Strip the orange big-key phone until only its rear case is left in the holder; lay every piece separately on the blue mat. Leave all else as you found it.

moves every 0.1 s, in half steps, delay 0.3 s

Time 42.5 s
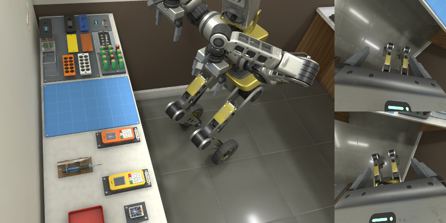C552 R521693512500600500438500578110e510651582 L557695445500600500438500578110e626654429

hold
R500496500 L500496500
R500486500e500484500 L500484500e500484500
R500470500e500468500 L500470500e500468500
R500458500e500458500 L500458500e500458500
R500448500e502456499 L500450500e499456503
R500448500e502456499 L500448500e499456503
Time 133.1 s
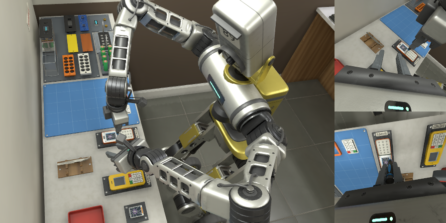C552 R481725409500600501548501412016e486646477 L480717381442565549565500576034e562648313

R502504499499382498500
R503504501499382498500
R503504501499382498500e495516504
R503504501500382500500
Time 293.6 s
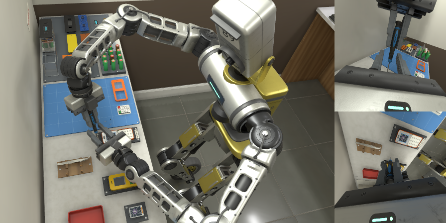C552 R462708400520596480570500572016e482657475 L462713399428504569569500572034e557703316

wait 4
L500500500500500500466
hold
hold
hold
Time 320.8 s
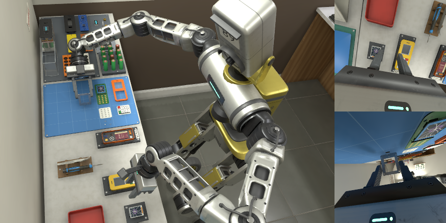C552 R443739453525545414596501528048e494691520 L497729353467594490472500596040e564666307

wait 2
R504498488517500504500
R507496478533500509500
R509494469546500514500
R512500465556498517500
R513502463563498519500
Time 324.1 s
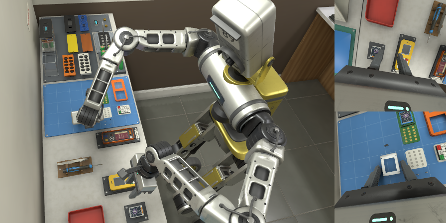C552 R448746439483581556596500528056e481667470 L497729353467594491472500596040e564667307

R519504600452502486500
R520502595456502485500e561508657
R516500586460500485500
R513506566470500490500
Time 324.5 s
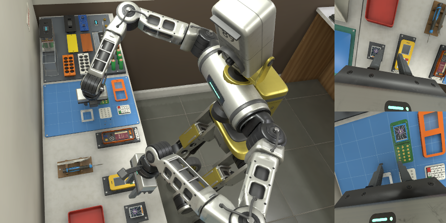C552 R451745454490594533596500529041e483664497 L497729353467594491472500596040e564667307

R508510544480502493500
R504508522490500495500
R501504508497500499500
hold
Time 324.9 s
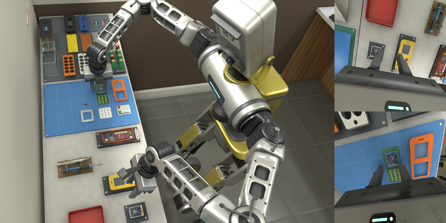C552 R455746473499600502596500528041e498668527 L497729353467594491472500596040e564667307

hold
hold
hold
hold
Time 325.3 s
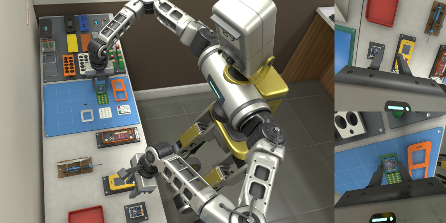C552 R455746475500600499596500528041e499669528 L497729353467594491472500596040e564667307

hold
hold
R499510498
R499518496
R499516498
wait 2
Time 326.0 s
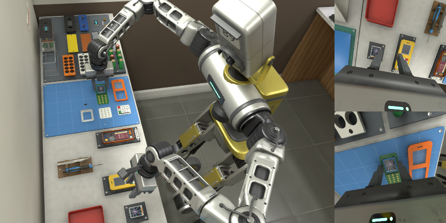C552 R455748475500600500596500528041e499669528 L497729353467594490472500596040e564667307

R500500500500502500491
hold
R500502500500500500500
hold
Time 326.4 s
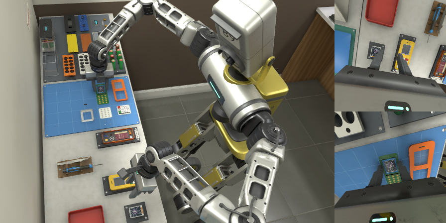C552 R455749475500600500596500528036e498669527 L497729353467594490472500596040e564667307

hold
R500502500500500500496
R500500500
R500492500
R500484500
R500486500
R500494500
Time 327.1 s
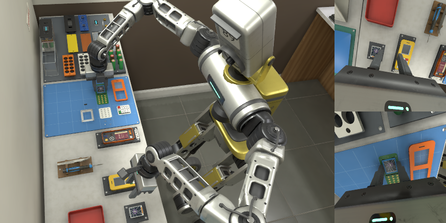C552 R455749475500600500596500528035e498669527 L497729353467594490472500596040e564667307

hold
hold
R475494490
R450490481
R429494472
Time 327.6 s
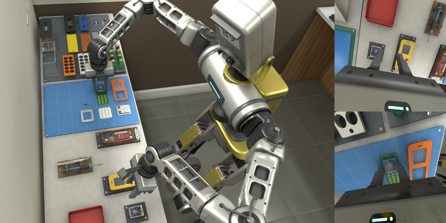C552 R455747475500600500596500528035e499669527 L497729353467594490472500596040e564667307

R422504470e458498435
R444518477
R472526489
R493518498
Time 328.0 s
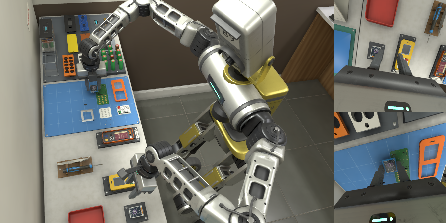C552 R446745471500600500596500528035e494668521 L497729353467594490472500596040e564667307

R498506501501500502510
R500502500500500500507
R500502500500500500500
hold
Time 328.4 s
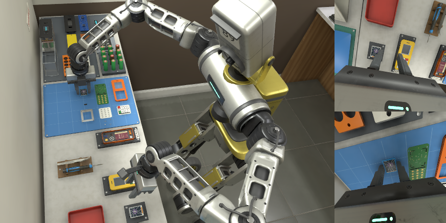C552 R438749468500600500596500528035e489670513 L497729353467594490472500596040e564667307

hold
hold
R496494512
R493486522
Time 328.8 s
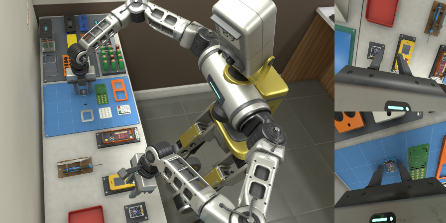C552 R438749468500600500596500528042e489670513 L497729353467594490472500596040e564667307

R494488517
hold
hold
R500500500500500500480
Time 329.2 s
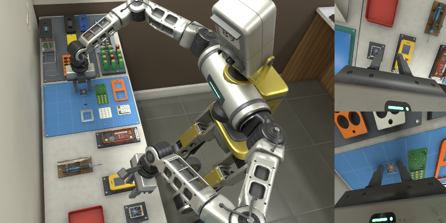C552 R437748471500600500596500528042e490669515 L497729353467594490472500596040e564667307

hold
hold
hold
hold
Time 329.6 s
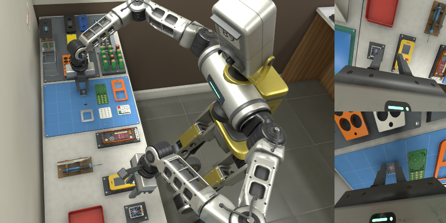C552 R437748471500600500596500528022e490669515 L497729353467594490472500596040e564667307

R500504500
R500510500
hold
R501504497
R503502490
R506502483
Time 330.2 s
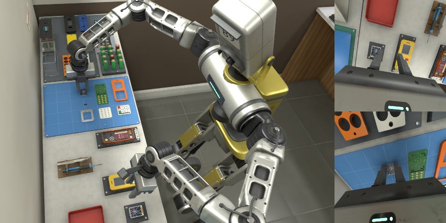C552 R437748471500600500596500528022e490670515 L497729353467594490472500596040e564667307

R507502478
R508502477
R508502477
R507502478
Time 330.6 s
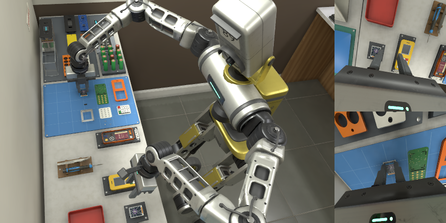C552 R438749469500600500596500528022e489670514 L497729353467594490472500596040e564667307

R503502486
R500500496
R500494500
R499488503500500500520
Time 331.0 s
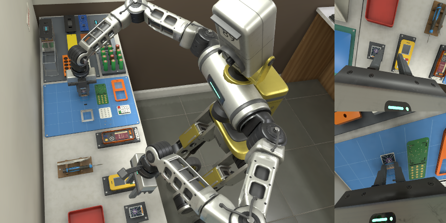C552 R439749464500600500596500528022e488669512 L497729353467594490472500596040e564667307

R495488515
R490492530
R490496534
R492496529
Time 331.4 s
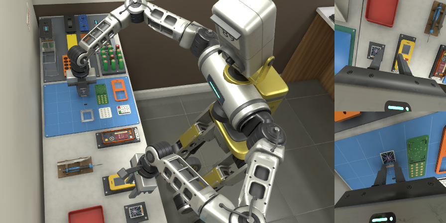C552 R439748464500600500596500528033e488669512 L497729353467594490472500596040e564667307

R494498517
hold
hold
hold
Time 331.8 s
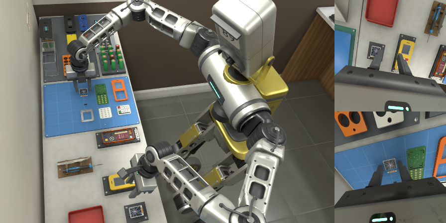C552 R438746470500600500596500528042e490669515 L497729353467594490472500596040e564667307

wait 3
R500510500
R501518502
R501518502
R500512500
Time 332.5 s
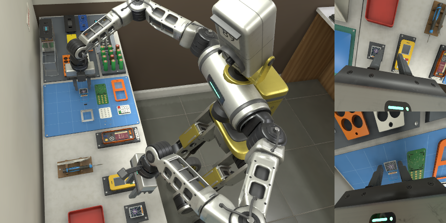C552 R437746471500600500596500528042e490669515 L497729353467594490472500596040e564667307

hold
hold
R500504500500500500490
hold
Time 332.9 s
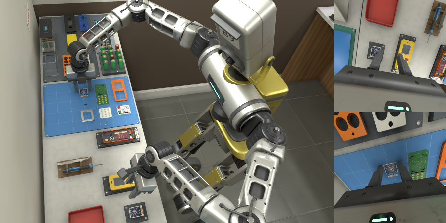C552 R437749471500600500596500528042e490670515 L498729353467594490472500596040e564667307

hold
hold
hold
R500504500500500500497
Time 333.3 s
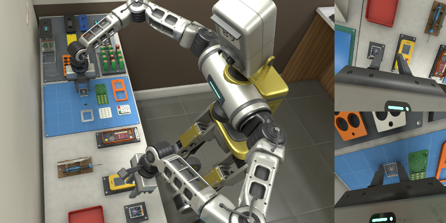C552 R437749471500600500596500528034e490670515 L498729353467594490472500596040e564667307

R500504500502500499500
R500500500512500504500
R500494500524500508500e491480478
R501490502529500508500
R498488505526500507500
R496492517517500504500
R492496524
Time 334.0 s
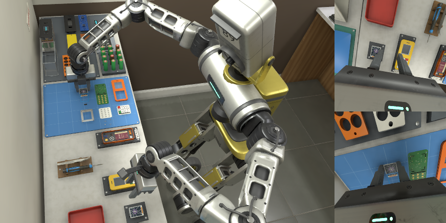C552 R437749471497600509596500528034e488669512 L497729353467594490472500596040e564667307

R491502527496500500500
R492504523490498497500
R495506515483500496500
R498508507478500493500
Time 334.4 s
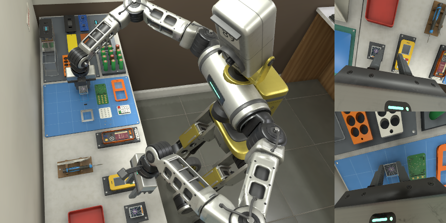C552 R436747475494597522596500527034e487667510 L497729353467594490472500596040e564667307

R500508504476500492500
R499508503478500493500
R499504503488500496500
R500502500496500500507
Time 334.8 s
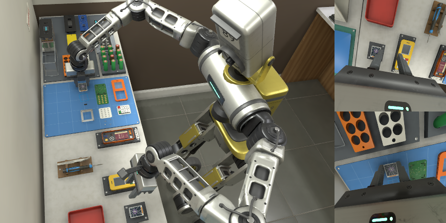C552 R435748478497599510596500528034e490669515 L497729353467594490472500596040e564667307

hold
R500498500
R500488500
R502480499
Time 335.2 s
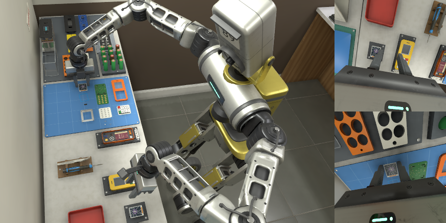C552 R435749478500600500596500528041e491671517 L497729353467594490472500596040e564667307

R502484499
R500494500
hold
hold
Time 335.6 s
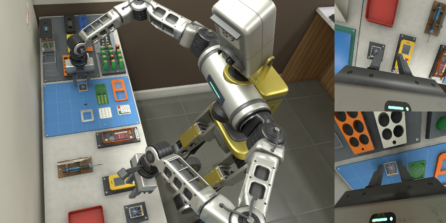C552 R435747478500600500596500528041e492670518 L497729353467594490472500596040e564667307

hold
R505476492503496501500
R514456475506492504479
R531464447515484511500e498468488
R549486423522474517500e485470467
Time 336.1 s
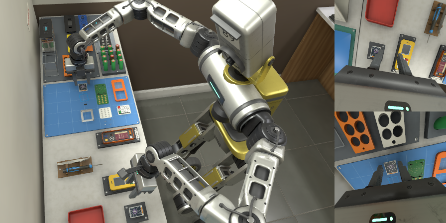C552 R435746478500600500596500528041e492670518 L497729353467594490472500596040e564667307

R557496409525470520500e479470450
R558498407526468522500
R557496405528468521500
R557496405527468520500
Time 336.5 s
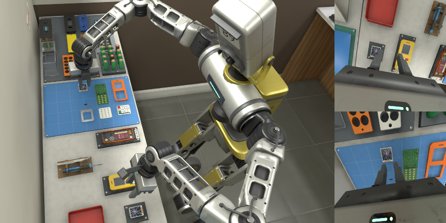C552 R441740468491599510592504540020e491664515 L497729353467594490472500596040e564667307

R557496405525468520500
R557496403525468520500
R557494403526470522500
R557494403526470522500e508492360
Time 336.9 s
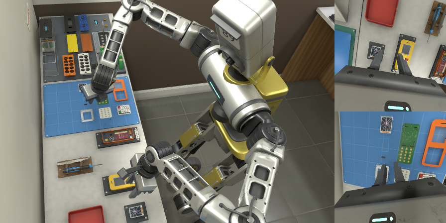C552 R454739447472593525579508561020e484659498 L497729353467594490472500596040e564667307

R554494406525470520500
R548500415522472517500
R534516439515480511500
R518530469508490505500
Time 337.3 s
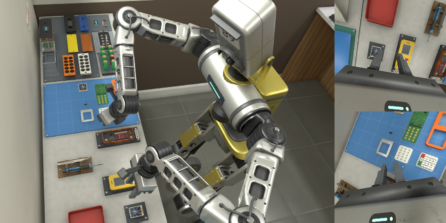C552 R466738426451580533561505579020e483657469 L497729353467594490472500596040e564667307

R506524489503496503500
hold
hold
R500500500
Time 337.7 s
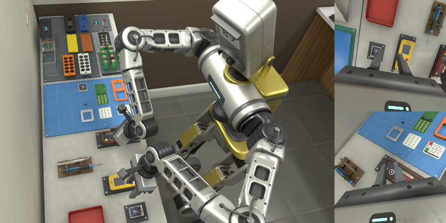C552 R473741413439571534549500587020e487661450 L497729353467594490472500596040e564667307

hold
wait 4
R500512500
R498524501499502498500
R498524501
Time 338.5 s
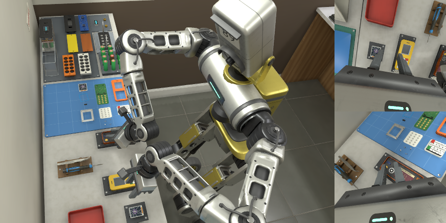C552 R473742412438571534548500588020e487661449 L497729353467594490472500596040e564667307

R500514500
hold
hold
R502506499500500500494
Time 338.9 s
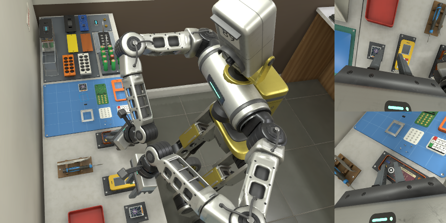C552 R473746412439571534549500587020e487664448 L497729353467594490472500596040e564667307

hold
R501506502499500498497
hold
R501504502
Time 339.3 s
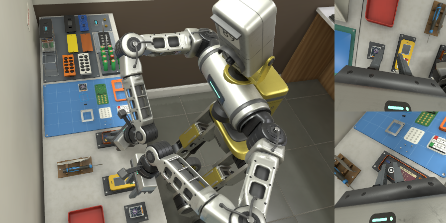C552 R473746412438571535549500587016e487664448 L497729353467594490472500596040e564667307

R501500502
R501494502
R500482500
R502476499
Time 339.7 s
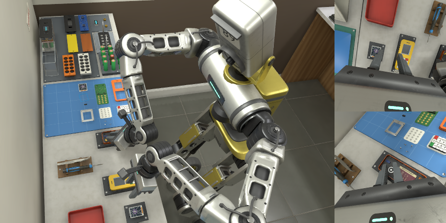C552 R473746412438571534549500587016e487664448 L498729353467594490472500596040e564667307

R500482500
hold
hold
R500500500
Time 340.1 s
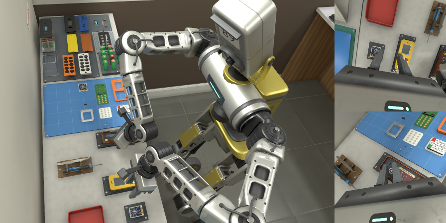C552 R473742412439571534549500587013e487662449 L497729353467594490472500596040e564667307

hold
R499500498
R499500498501500502507
hold
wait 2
